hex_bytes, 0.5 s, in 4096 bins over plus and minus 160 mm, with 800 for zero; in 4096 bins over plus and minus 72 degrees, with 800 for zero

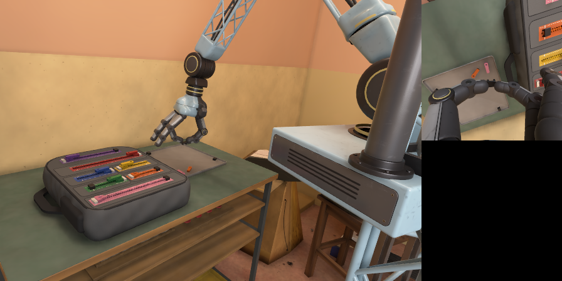R -67 329 980, -13 99 -5, -89 -14 -43, 10, tips 0 -19 157, 30 106 170, 0 15 160, -30 105 171. Base. Camera 1184, 3 30 95, 100 -9 0

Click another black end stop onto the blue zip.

9E5D3D8BE8017B3A59FFF800800800800800800800800800800800800800800800
